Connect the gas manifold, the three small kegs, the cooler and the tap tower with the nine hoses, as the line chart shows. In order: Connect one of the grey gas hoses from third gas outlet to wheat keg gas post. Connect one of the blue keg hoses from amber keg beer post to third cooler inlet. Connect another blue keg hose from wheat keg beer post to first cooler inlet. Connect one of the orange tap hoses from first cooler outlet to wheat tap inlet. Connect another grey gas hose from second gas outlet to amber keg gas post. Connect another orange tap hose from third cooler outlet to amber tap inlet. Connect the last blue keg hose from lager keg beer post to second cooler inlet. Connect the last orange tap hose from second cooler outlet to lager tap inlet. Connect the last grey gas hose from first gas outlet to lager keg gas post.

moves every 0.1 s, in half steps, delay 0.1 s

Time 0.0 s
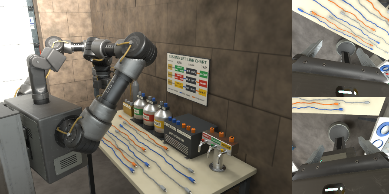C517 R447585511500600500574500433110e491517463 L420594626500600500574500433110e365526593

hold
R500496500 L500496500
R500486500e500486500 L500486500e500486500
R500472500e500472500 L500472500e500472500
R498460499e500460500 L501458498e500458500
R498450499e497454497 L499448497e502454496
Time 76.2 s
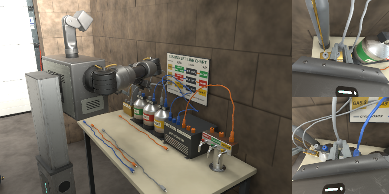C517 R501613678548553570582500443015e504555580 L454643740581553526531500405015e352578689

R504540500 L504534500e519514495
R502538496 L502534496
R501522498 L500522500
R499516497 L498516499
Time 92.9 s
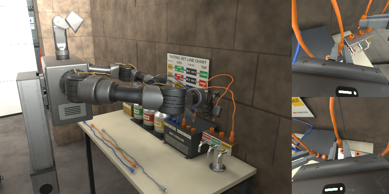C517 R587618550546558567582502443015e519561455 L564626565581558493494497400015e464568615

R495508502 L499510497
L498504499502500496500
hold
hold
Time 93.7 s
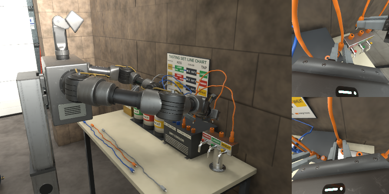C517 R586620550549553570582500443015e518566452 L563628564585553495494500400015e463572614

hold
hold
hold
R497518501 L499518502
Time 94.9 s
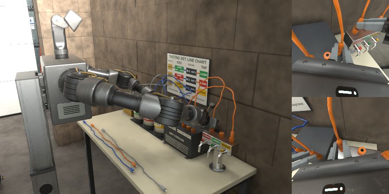C517 R586631550550551570582499442015e517573454 L564639564586550495495500400015e462579611

R499534502 L500532500
R499516502 L500510500
R500498500 L500496500
R500494500 L500494500
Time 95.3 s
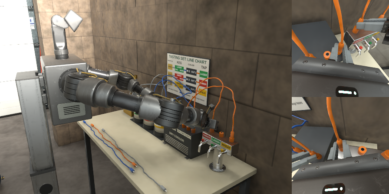C517 R586633550550551570582500442015e517574454 L564640565586551495495500400015e462580611

L500494500
hold
hold
hold
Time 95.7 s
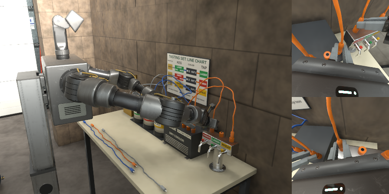C517 R586633550549553569582500442015e518573454 L564640565585553495494500400015e462579611

hold
hold
R497494501500500500512 L498494499500500500512
hold
hold
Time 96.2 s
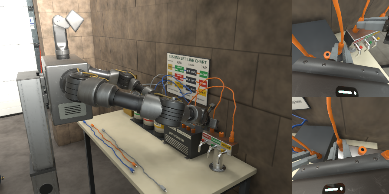C517 R586633550549553569582500443015e518573454 L564640565584553495494500400015e462579611

hold
hold
hold
R498500495 L495500502502500501500
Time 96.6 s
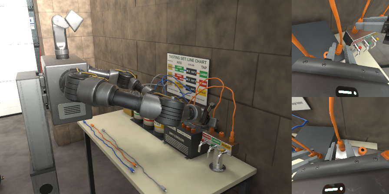C517 R586632550549553570582500443027e518573454 L564639564585553495494500400027e462579611

R489490485496498500500 L480490502503502503500
R474482474492496499500 L457482510504504506500
R457478467487492499500 L431478521506506511500e493466569
R442488467482490501500e492462462 L408484538508508516500e486464585
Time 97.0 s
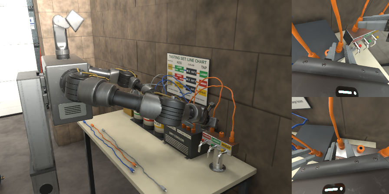C517 R584630548548554569582499443027e517571451 L560638565583555495493501400027e462577615

R437496480478488502500 L398496553511510520500e478470590
R435508490474486500500 L394508566513510521500e470478592
R436516497474484500500 L395512571512512522500e467480584
R436516497475484503500 L395514571512512522500e465480579
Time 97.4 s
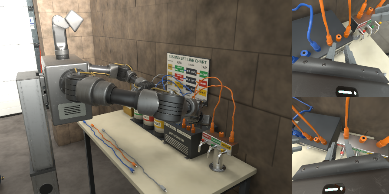C517 R572629543543564564587491451027e516564445 L541636574576564494486507401027e458571633

R435516495475486503500 L393514570512512522500e464472576
R433514494476486501500 L392514572512510522500
R433514494474486500500 L392514572512510522500
R435514495474486500500 L392514572512512522500
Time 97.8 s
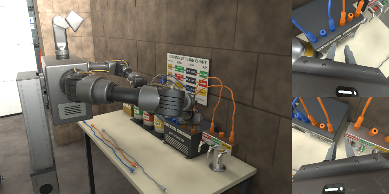C517 R559632542537574556591484462027e517560446 L520638588566575494477513403027e450566648

R436514497475486503500 L392514572512512522500e458468560
R435516495475486503500 L389514573513510525500e458468554
R435514495474486500500 L392512572513510525500e456474553
R436514493474484500500 L390514571512512522500e448476552
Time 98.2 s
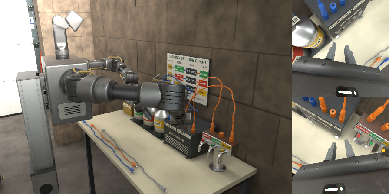C517 R545636541531584545595479475027e519555452 L496641604552585497467517407027e439560663

R435516495476484501500 L389518573512512522500e446478551
R437518495476486501500 L391516574512510522500e444484550
R437524495476488501500 L391522574512510522500e440492546
R438528494476488501500 L392524572512510522500e438500546
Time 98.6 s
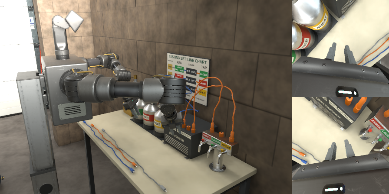C517 R534638540527590535596476488027e520554458 L478643616541591500458519411027e431558671

R438532494476486501500 L392528572512510522500e436502545
R438532494476486501500 L392526572510510522500e428504544
R438532494476486501500 L393528570511510520500e428502537
R436530493476488501500 L393526570511510520500e423504539
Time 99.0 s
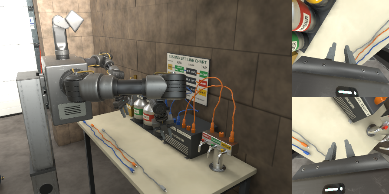C517 R522644539524594522597475500027e522553470 L457648630529596505450519416027e417558680

R437528495476488501500 L395524571513512521500
R436534493476488501500 L393528570512512522500
R438530494476486501500e494508593 L395526571511510520500
R438530494478486502500e486492600 L395524571511510520500
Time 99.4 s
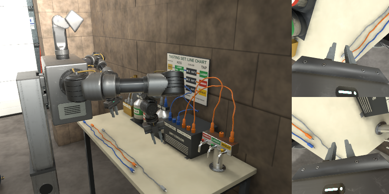C517 R509651537523597509596476513027e523555487 L436654644516598511440518422027e402559687

R438530494478486502500e483496603 L395526571511510520500
R438528492476488501500e476508600 L395524571511510520500
R438528492476488501500e470510602 L395524571511510520500
R440528492476486501500e463508604 L395522571513510521500
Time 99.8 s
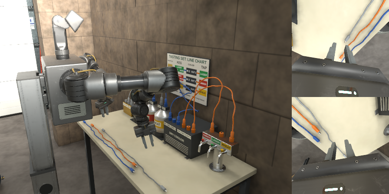C517 R495657536522597494594480526027e517556511 L412659660502598518432515428027e378562691

R438530492476486501500e457520599 L394524573513510521500
R440530494476488501500e454532589 L395524571511510520500
R438530494476488501500e446526592 L395524571511510520500
R440528492478486502500e438520591 L397524570511510520500
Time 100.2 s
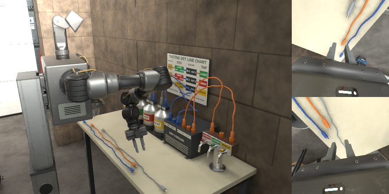C517 R485662535523596482592485536027e511559525 L394663673492596525426511433027e364562691

R440530492478486502500e438528582 L400526569513512521500
R448536494476486501500 L412532561513512521500e446516488
R463546495474486500500 L431540547513512521500e486526492
R479550493476486501500 L455544531513510521500e523534501
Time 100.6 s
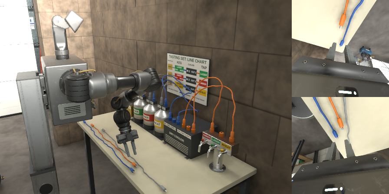C517 R473669533524592469588492547027e499565542 L374669686481592534420505440027e350564689

R491544496480488500500e470558516 L480540516511508515500e546534504
R499530497487492499500 L497530503507506509500
hold
R499504497
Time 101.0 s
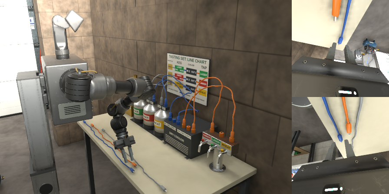C517 R471677533527587458584499554027e492576546 L368677691473587541416501445027e355570689

L498498499
hold
R503502499 L499502502
R507510494 L497510507
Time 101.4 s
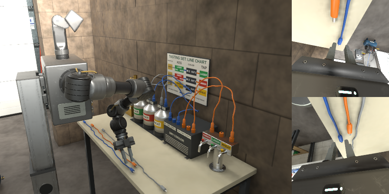C517 R470678532528586458584499554027e492576547 L368677690473587542416500446027e356570689

R507520488 L493522512
R510530482 L489532517e493514495
R510534480 L486536518500502500500e487516495
R511530483 L487530516
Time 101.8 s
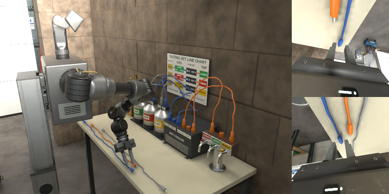C517 R472681531528587458584499554027e492579545 L367681692473587542416500446027e356572689

R510524487 L491522511
R506516492 L494516508500500500500
R505512493 L498512506
R502508496
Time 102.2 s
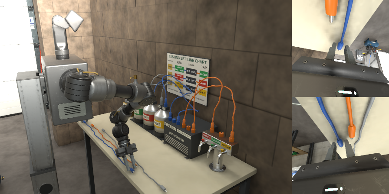C517 R474686528528586458584499554027e493583543 L365686695473587542416500446027e354574688

L498502499
L498500499
R501500498500500500473 L498500499500500500473
hold
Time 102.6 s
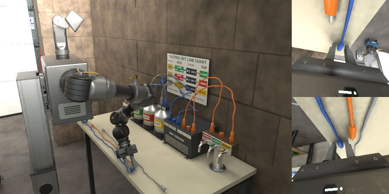C517 R474687527528587458584499554027e493584542 L365687696473587542416500446027e354574688

hold
hold
hold
hold
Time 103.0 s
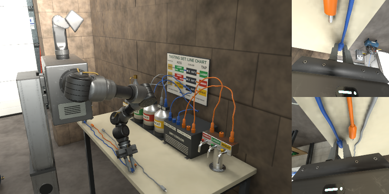C517 R474687527528587458584499554015e493584542 L365687696473587542416500446015e354574688

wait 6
R499482502504502502500 L502482496499498497500
R500462504509506499500 L506462496497494492500
R509436510518512499500 L516434498494490484500
R519418517525516497500 L529416503490486476500
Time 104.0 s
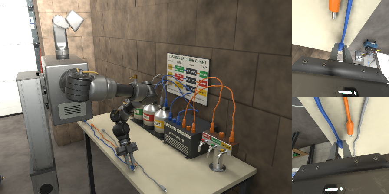C517 R474683528527588461585497552015e495581541 L365683695475588540417502444015e352571688

R539404525531518498500e559390457 L546404510488482471500
R554402531533520499500 L561402519487480469500
R565402536533522499500 L572402524487480469500
R568404535533522499500 L576402525487480469500
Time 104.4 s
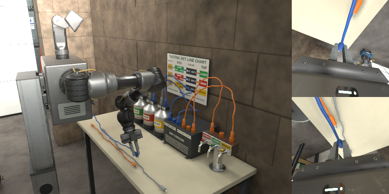C517 R482664533524594477591486539015e506562534 L375664698489595531426513434015e337560685

R570404536536522498500 L576402525487480469500
R570404536536522498500 L575402527485480468500
R569402537536522498500 L575402527485480468500
R569404537534522497500e517422401 L577404528486480470500
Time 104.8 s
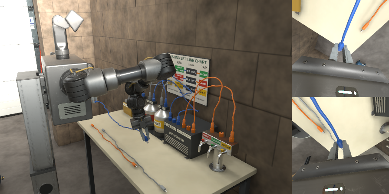C517 R497642541524597499596477518015e516538510 L392642704509598520442521422015e329556682

R574408542534522497500e509432406 L582406528486480470500
R577412545531522498500e506448414 L587412530486482470500
R581418549530520500500e502460423 L593418532487482473500
R582422554528520501500 L596424534488482476500
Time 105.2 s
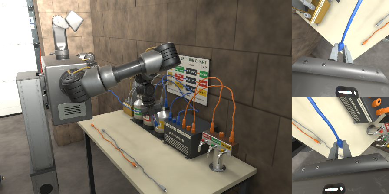C517 R512624550526595516596474498015e517526493 L409624709526596513457523413015e334555684

R585426555528520501500 L600426535488482478500
R586426558528520501500 L602426536486482477500
R586426558528520501500 L602426536486482477500
R587426556526520500500e496488483 L600426535488482478500e568480518
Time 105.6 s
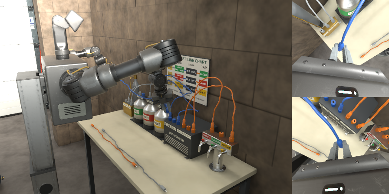C517 R527612560528592528596476482015e517524486 L426611715537592508469521407015e343554687

R585424557527520498500e497490492 L598426534488482478500
R585426557529520499500e496490498 L600424535488480476500
R576438558528520501500 L599434528488480478500
R565458557525520502500 L597448517488482478500
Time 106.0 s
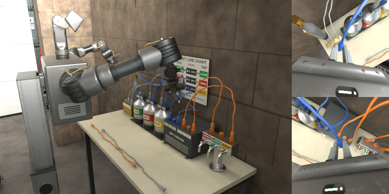C517 R546596573533585541591482464015e517522485 L448595723551586506486515402015e361548691

R536496560525520502500 L595476490487482479500
R508532564523520503500 L593506463486480481500
R486564566523522503500 L592528441485480483500
R473580569522522505500e511566552 L589538431485480483500
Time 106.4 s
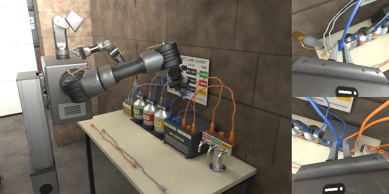C517 R550598583537580548586490451015e518527489 L465594719560580506499507400015e368549691

R469590569522522505500e507572555 L591544427485480483500
R469588565521520502500e503572555 L586546430488480482500
R470582557522518498500 L573548433491484479500
R471572544524514490500 L556546443497488475500
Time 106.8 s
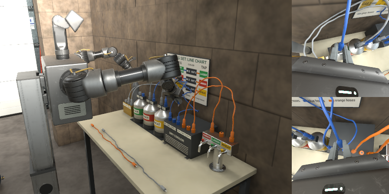C517 R545615597542573553578500438015e519540500 L482602706568573507513498401015e374555692

R475558529525508482500 L530542458506492470500
R476546516523504475500 L510536470511494468500
R481532505520504478500e502548496 L498528480512496472500
R487520501513502484500 L495518487508498480500
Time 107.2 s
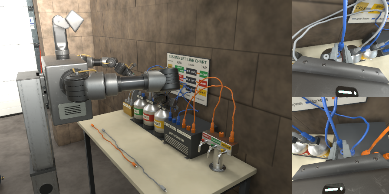C517 R541625602554559561575501433015e520555503 L489610698580559514518498402015e372564691

L496510494
R498506499503500497500
hold
hold
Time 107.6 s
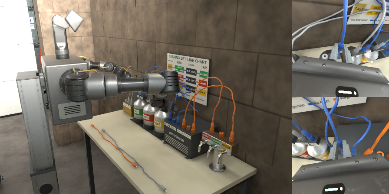C517 R539628602557553563574500433015e520558503 L488612697583553516519499402015e368566691

hold
hold
R500498500
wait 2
R500510500 L500512500
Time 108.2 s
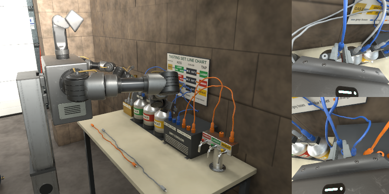C517 R539627602557553563574500433015e520559503 L488612697583553516519500402015e368566691

R500528500 L501530503
R498544499 L501546503
R500548500e496526509 L503548503
R500546500 L502546501e507514499
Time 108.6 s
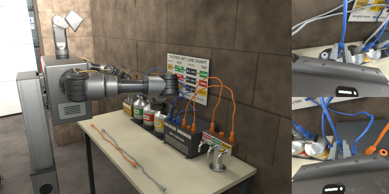C517 R539633602557553563574500433015e519562504 L488618698583553516519500402015e368569691

R500540500 L500540500e507510499
R498536499 L498534499
R502542501 L500544500
R502538501 L500540500
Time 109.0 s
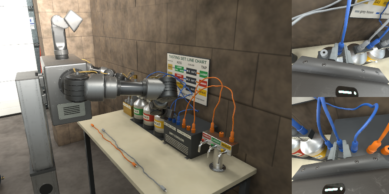C517 R539639602558551564574501433015e519566505 L488624698584551516519500402015e369571690

hold
R502516501 L502520501
R502500501 L502502501
R502494501 L502496501
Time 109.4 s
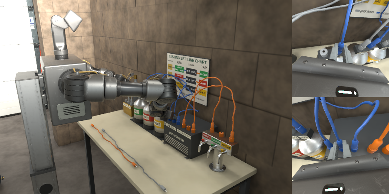C517 R539640602558550564574500433015e518568506 L488625698585551516519500402015e369572690

L500494500500500504500
hold
hold
R500494500501500498512 L500496500500500500512
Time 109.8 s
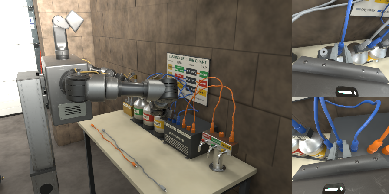C517 R539640603557553563574500433015e519567505 L488625698583553516519500402015e369571690

hold
hold
hold
R497500497497500501500 L496500498
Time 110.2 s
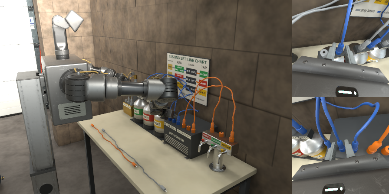C517 R539639603557552563574500433027e519567505 L488624698583553516519500402027e369571690

R489492489496498500500 L484492496501502503500
R479484478493496501500e505478487 L468486493503504508500
R462482462487492501500e507466483 L447484487505508513500
R450484453478486502500e507458483 L430492482509512519500
